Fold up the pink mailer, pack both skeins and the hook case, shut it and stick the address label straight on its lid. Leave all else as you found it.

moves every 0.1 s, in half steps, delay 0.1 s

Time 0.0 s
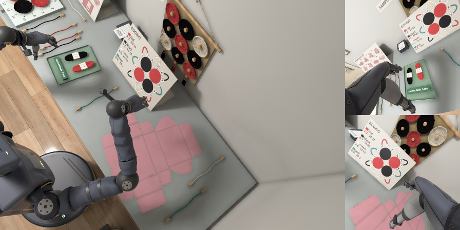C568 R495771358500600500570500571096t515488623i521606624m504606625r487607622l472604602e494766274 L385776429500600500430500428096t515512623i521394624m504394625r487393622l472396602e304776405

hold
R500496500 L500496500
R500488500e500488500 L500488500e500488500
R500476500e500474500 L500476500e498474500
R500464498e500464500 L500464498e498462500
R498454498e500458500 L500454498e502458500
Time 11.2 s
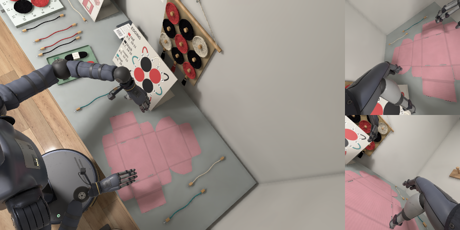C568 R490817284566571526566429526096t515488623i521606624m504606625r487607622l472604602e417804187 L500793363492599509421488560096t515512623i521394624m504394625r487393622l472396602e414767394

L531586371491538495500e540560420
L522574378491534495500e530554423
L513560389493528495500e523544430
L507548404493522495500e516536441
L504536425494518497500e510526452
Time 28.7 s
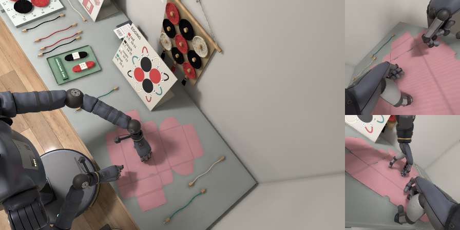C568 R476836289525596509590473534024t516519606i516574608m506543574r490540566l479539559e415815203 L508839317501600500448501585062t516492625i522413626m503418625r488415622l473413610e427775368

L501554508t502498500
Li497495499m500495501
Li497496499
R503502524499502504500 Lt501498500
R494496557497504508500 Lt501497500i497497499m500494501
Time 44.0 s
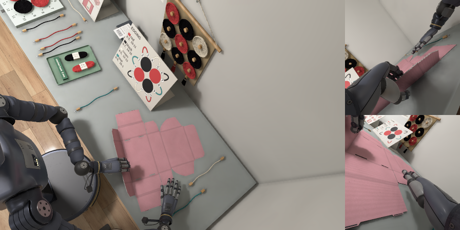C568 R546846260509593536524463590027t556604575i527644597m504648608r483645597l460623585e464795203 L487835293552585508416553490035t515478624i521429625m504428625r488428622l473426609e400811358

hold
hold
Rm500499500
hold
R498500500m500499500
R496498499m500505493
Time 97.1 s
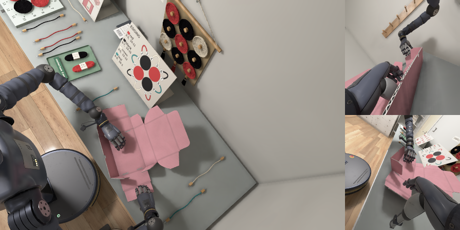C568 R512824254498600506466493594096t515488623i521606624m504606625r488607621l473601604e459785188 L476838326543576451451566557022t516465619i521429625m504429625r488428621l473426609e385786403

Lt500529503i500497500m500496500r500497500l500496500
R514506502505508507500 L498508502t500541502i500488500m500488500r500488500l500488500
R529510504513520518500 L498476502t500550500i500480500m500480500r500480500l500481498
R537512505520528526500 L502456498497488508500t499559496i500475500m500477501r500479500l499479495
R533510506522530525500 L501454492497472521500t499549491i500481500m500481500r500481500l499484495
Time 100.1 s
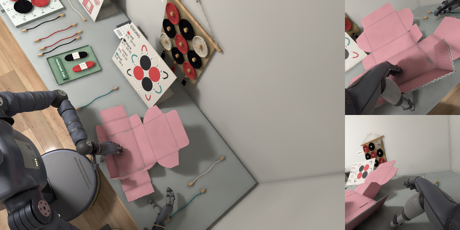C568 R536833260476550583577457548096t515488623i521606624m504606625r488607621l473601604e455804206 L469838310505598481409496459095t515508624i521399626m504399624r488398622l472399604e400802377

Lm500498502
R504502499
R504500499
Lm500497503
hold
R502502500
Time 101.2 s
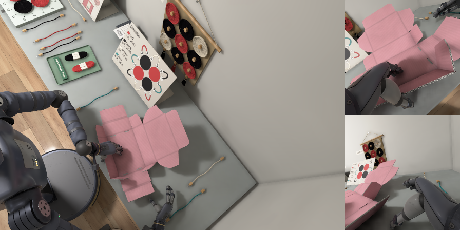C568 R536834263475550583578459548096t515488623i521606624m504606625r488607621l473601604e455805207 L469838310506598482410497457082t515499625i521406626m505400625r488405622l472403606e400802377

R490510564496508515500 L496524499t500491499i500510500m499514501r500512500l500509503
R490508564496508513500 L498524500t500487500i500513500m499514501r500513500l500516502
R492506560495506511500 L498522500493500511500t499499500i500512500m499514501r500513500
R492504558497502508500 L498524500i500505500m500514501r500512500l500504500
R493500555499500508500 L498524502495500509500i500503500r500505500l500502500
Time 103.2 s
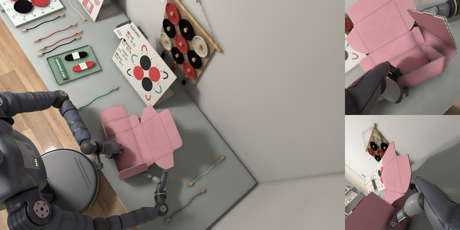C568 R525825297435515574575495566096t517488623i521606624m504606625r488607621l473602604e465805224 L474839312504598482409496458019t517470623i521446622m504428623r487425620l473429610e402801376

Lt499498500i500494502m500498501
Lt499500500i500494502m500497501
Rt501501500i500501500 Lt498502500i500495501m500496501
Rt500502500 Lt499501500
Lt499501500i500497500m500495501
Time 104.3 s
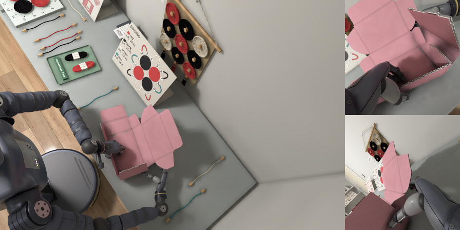C568 R525825297435515574575496566096t516487622i521606624m504606625r488607621l472602604e464805224 L474839313504598482409496458034t515480624i521435625m504427624r487429621l473432609e403801376

hold
Rt500499500 Lt500501500
Rt500499500
hold
hold
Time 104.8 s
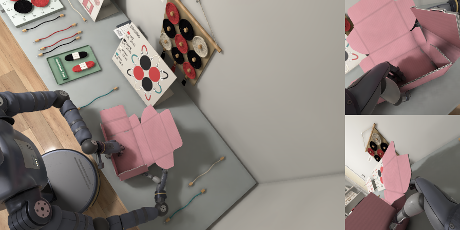C568 R525825297435515574575496566096t514483620i521606624m504606625r488607621l472602603e464805224 L474839313504598482409496458036t515481624i521435625m504427624r487429621l473432609e403801376

R494500499502498500500t501513503i500487502m500492500r500492500l500493503
R485500496502496502500t501518504i500483502m500488500r500487500l500490505
R481500494503496504500t501518504i500497501m500488500r500487500l500489505
R483500496503496504500i500505500m500488500r500487500l500492502
R484500498502496502500t501510502m500488500r500488500l500495501e494500489
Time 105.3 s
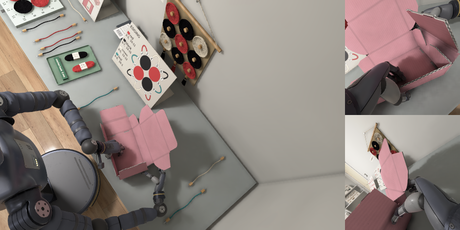C568 R521825296433513573573496568082t514499624i521597626m504594625r488594621l472591609e463806223 L474839313504598482409496458036t515482624i521435625m504427624r487429621l473432609e403801376

R482502500500494502500t501520499i500506499m500505501r500507501l499508497
R482502498500494500500t502534495i500495502m500513501r500519500l499518493
R484502500500496500500t504547488i500485503m500507501
R486502500500496500500t505547481i499475504m500496500
R486502500500496500500t504530486
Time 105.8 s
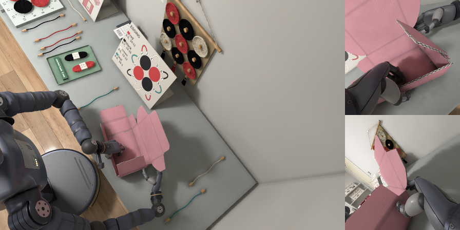C568 R516825295429512569569495572032t517546617i521591628m504596627r488606621l472603603e461806220 L474839313504598482409496458036t515482624i521435625m504427624r487429621l473432609e403801376

R488502502500496500500t503526488m500495500r500501500
R490502501500496500500t500509500i500497500r500498500l500499500
R492502503498494502500t499500506i500503500m500501500r500494500l500497502
R496500503495494505500t498489511i501510499m500502499r500492500l500496502
R499494504488496516500t497483513i501512498m500504499r500493500l500497501
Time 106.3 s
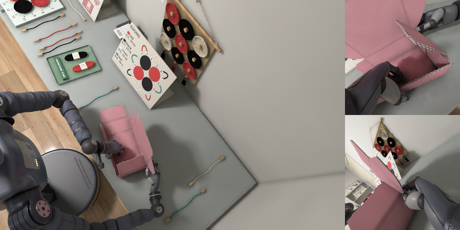C568 R514825294427512567567496574006t519569609i520586629m504592627r488602621l472600605e460806220 L475839313504598482409496458036t515482624i521435625m504427624r487429621l473432609e403801376

R499488506478498529500t495444515i501506498m500489499r500483501l500489504
R499482510471500540500t500432510i500493498m500489499r500484500l500487504
R500482512475502536500t499434505l500489503
R498508500507498489500t500454500i500491499 L503502504500500500500
R497514496517498476500
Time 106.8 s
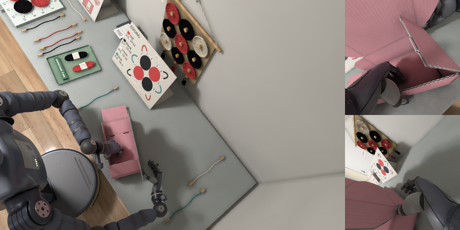C568 R516820294425506566565524572052t513518623i521586626m504583625r488583621l472585609e463803216 L473838312504598481409495458040t512489624i521437624m505432622r488437619l473432609e402801376

Rt500486498
Rt496496499
Rt496500499
Rt498501499
R489506506500500498500t503501500 L504518499496498503500
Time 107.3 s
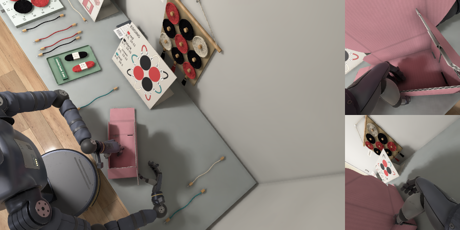C568 R516822293425508566566514574066t511502621i521583626m504583625r488583621l472585609e463804218 L473838313504598482409496458044t511490624i521435625m505428624r487434621l473432609e402801377

R479506509502498498500t499501500 L502530498494496503500
R482498515492502513500t499502501 L499534496494496503500
R491488521478508533500t500503501 L499534496
R496482529473516540500t505503502 Lt505486500i500501500
R496478533475526540500t509504502 Lt505482500i500503500m500494503
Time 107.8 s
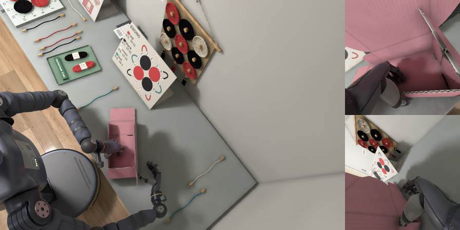C568 R515820294425505566564530571063t498505619i521583626m504583625r488583621l472585609e463802216 L474838313505598480410496457046t510492624i521434625m504429622r487435620l473432609e401801377

R489484536484540528500t514504503 L497536494t505480499i500505499m500495503
R475494540494554513500t520503504e427518435 Lt505482499
R463506543502558500500t521502505 Lt505485499i500503500
R454516547507556489500t522501505 Lt507489500i500499501m500495504
R452524545510546481500t521497504 Lt508491500i500496501
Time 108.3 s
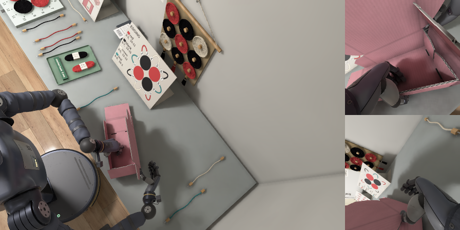C568 R517817296453503588580543542049t500519619i521583626m504583625r488583621l472585609e453803203 L473838314507598481410498457037t507487623i521440624m504431620r487439619l473432609e400801378

R453530539511534474500t516488504 Lt508493501m500491505
R462530529508520471500t511474506
R467526527504506467500t506465507 Lt508494501
R474520520502496467500t500458507 Li500496502
R472518518502490469500t495452507
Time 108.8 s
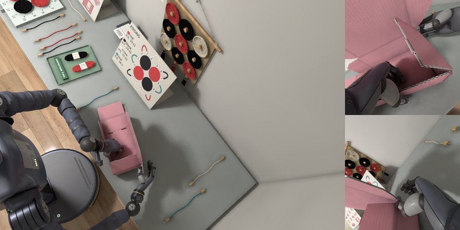C568 R512822298470508595595514528026t528542615i521583626m504583625r488583621l472585609e435813205 L473838314505598478410495457036t508487623i520439624m504433620r488441618l473432609e400801378

R472516516501490480500t492446506 Lt507494501
R472514518499494490500t488440504
Rt486439503 Lt507494501i501495502
Rt484440502 L506536487
Rt483441502
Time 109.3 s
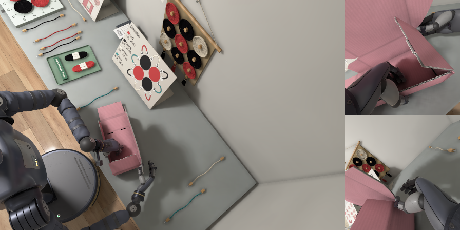C568 R513822298470509595595505530027t529541618i521583626m504583625r488583621l472585609e434814208 L473838314506597478410496457037t508488624i520440624m504433620r488441618l473432609e400801378

R482512515498496498500t481443502
R499508506498498498500t480443501
R516506498498500498500t481447500 L506536487
R527506492t482452499
R532508486497496496500t484460497
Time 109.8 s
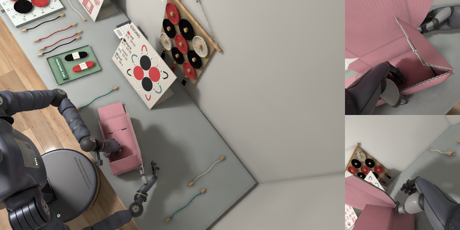C568 R517820297471509595596505528041t519526623i521583626m504583625r488583621l472585609e436814208 L473838313505597477410495458036t509487624i521440624m504433621r488441618l473432609e400801378

R536508479495494495500t488470497
R536508471495494495500t493480497
R533510461497494494500t497487497
R526512452497494492500t502494498
R521512445495494491500t504497499
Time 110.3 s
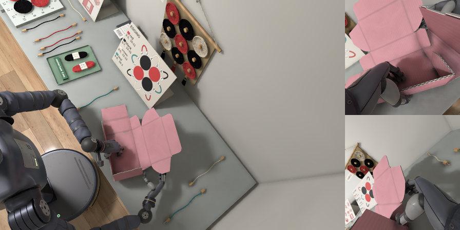C568 R526822288467514593594500534064t507503621i521583626m504583625r488583621l472585609e445811210 L473839312503597476409493458041t511488624i521435626m504430622r488439619l473432609e401801377

R514512442492494489500t505500500
R507514447494494489500t506506502
R501512464497496492500t505508503
Rt503508502
Rt502504502
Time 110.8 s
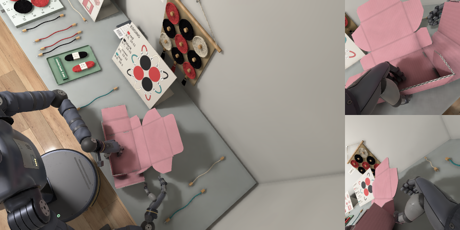C568 R527824277465521591593494537059t514509623i521583626m504583625r488583621l472585609e446809206 L473839312504597476409493458041t511487624i521435626m504430623r488438619l473432609e401801377

hold
hold
R506506499
Rt500493500i500506500m500507501r500507500l500504500 L502532500
R505510495498498500500t500485500i500515500m500515501r500515500l500511498 L498534500504500503500
R503514492498496498500t500478498i500518499m500522500r500522500l500516494 L496534499504502503500
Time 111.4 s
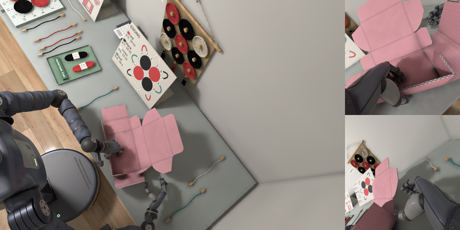C568 R527824276464521591592494538070t515505625i521590626m504589626r488590622l472590609e446809206 L473839312503597476409493459040t512487624i521435626m504429623r488438619l473432609e400801377

R503514490497496496500i500514499 L494534499504504503500
R501514492496496497500i500508498r500509500l500510495 L492536499504504503500
R501514492496496497500i500504499m500503500r500503500l500504498 L492536499503504504500
R499514494497494496500l500502499 L490536499503504506500
R501512494497496496500 L488538498503504506500
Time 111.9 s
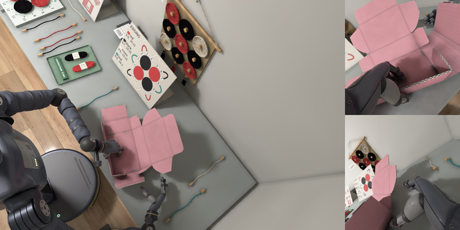C568 R526827274461525589590492542096t515488623i521603625m504606625r488607622l472604602e447809206 L472839312503597478407495464039t514485624i521435626m504426623r488436620l473432609e400801379

R499512496496496497500i500503499 L488538498501504506500
R497514496496496497500
R500512498497496496500
R504508501
R507504505
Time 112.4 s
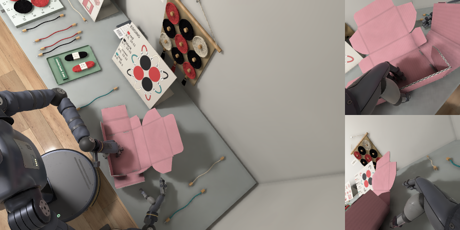C568 R525830273459529587589490545096t515488623i521605625m504606626r488607622l472604602e447808206 L472839312503598479406496466039t514483624i521435626m504425623r488435620l473432609e400801379

R509502507
R509502509e508496499
R509502509
R509502507
R507502505
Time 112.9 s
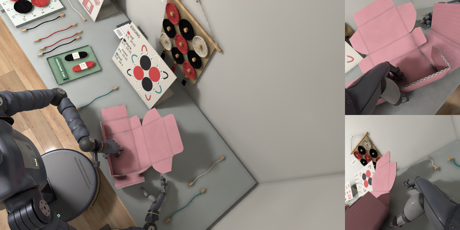C568 R526830275459529587589490545096t515488623i521605624m504606626r488607622l472604602e449808207 L472839312503598479406496466039t514483624i521435626m504425623r488435620l473432609e400801379

hold
hold
hold
hold
hold
R504504501
hold
R504504501
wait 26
R495504525500492502500
R488504548501486506500
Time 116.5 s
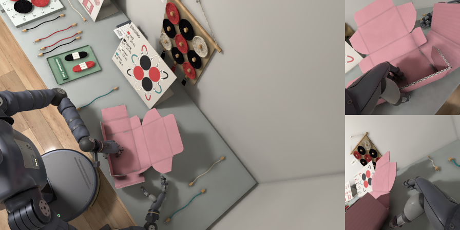C568 R526830275459529587589490545096t515488623i521605624m504606626r488607622l472604602e449808207 L472839312503598479406496466039t514483624i521435626m504425623r488435620l473432609e400801379

R481500553503484510500
R476498546506484513500
R475494538510482513500
R474490534510482511500
R477490527509486507500
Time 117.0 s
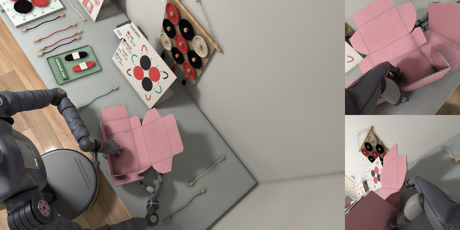C568 R520828287444521580581494558096t515488623i521605624m504606626r488607622l472604602e453809213 L472839312504598479406496466039t514483624i521435626m504425623r488435620l473432609e400801379

R481490521507490505500
R489494512504494503500
R499500504
Ri501501500
Rt501500500
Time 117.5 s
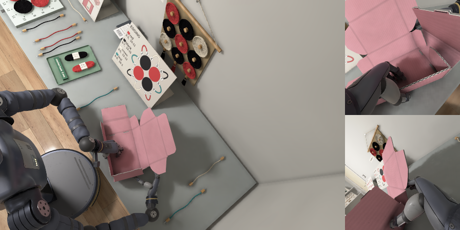C568 R515826291437514576577494564096t514488623i521605624m504606626r488607622l472604602e453809216 L472839312504598479406496466039t514483624i521435626m504425623r488435620l473432609e400801379

hold
hold
Rt502501500
hold
Rt502503500i500499500
Rt502504501
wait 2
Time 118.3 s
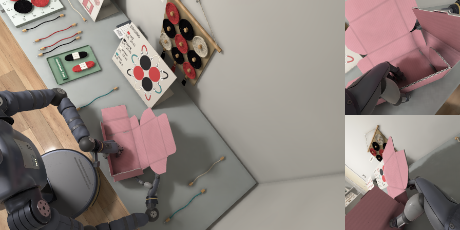C568 R515826291437514576577494564096t516489622i521606624m504606626r488607622l472604602e453810216 L472839312504598479406496466039t514483624i521435626m504425623r488435620l473432609e400801379

R500502500t499516503i500495502m500492500r500492500l500494503
R496502499500500502500t499518502m500488500r500488500l500491505
R496504499500498502500t499516501m500489500r500489500
R496504501t500510500i500498501m500489500r500489500l500494503
R496502501t500509500i499500500m500488500r500489500l500492503
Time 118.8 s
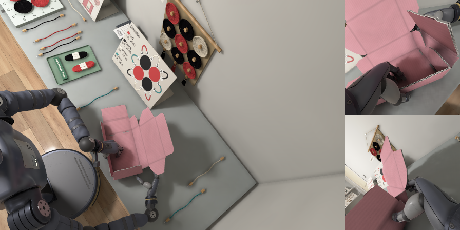C568 R514826291436514576576495565078t515505625i521603625m504595626r488595622l472596607e452810215 L472839312504598479406496466039t514483624i521435626m504425623r488435620l473432609e400801379

R496502501500498502500t500503500i500501500m500488500r500489500l500490502
R498502500t500503500m500500499r500495500l500490501
R498504502t501502500m500503500r500495500l500495500
R496504501l500498500
R496502501500498502500t501503500
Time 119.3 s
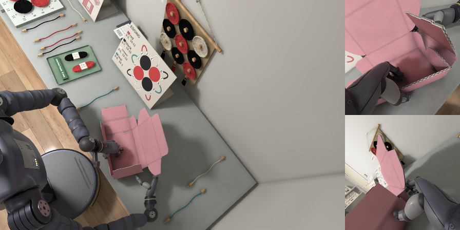C568 R512826291436513575575495565071t514510625i521602625m504589625r488583622l472583609e452810214 L472839312504598479406496466039t514483624i521435626m504425623r488435620l473432609e400801379

R496502503t501506500i500498501m500497500r500510500l500509499
R496502503t502523496i499488503m500491499l500510499
R496502503500498502500t504538490i499479504m501487499
R496502503t504538487i499478503m501487498
R496502503t503528488i500482501m500485498r500499500l500499500
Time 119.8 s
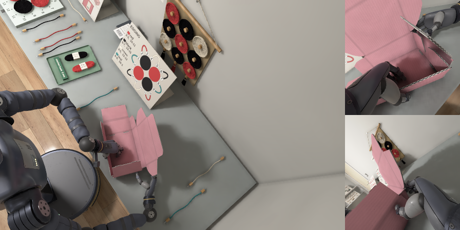C568 R510825291434513574575495566043t516531622i521593628m504584625r488591622l472592608e451810214 L472839312504598479406496466039t514483624i521435626m504425623r488435620l473432609e400801379

R496502501498498500500t501510496i500485496m500488498r500490500l500492501
R498502500t499496504i500492496r500488500l500490501
R498502502500498502500t498495507i500490495m500488500r500487500l500490499
R498504502t498492508i500497498r500484500l500486498
Rt498489508i501502500m500492501r500487500l500489499
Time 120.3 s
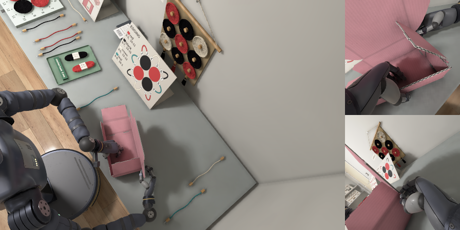C568 R509825290434512574574496567002t518553616i520571625m504569625r488578622l473578610e450810213 L472839312503598479406496466039t514483624i521435626m504425623r488435620l473432609e400801379

Rt498487506i501505501
hold
Rt499492502i500503500m500495498 L492538499
Rm500495499
Rt500484502i500494500m500502499r500503500l500503500
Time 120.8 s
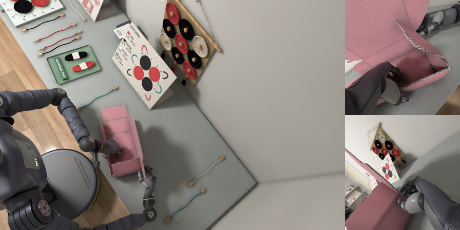C568 R510825290434512574574496567016t515540622i521575625m504568626r488567622l473569609e450810213 L472839312504598479406496466039t514483624i521435626m504425623r488435620l473432609e400801379

Rt500477502i500501500m500511499r500511500l500512500
Rt500477501i500505500m501515499r500512500l500512500
Rt500484500i500508500m501515499r500510500l500510500
Rt500490500i500505500m500505500
R502502502t500493500m500499501
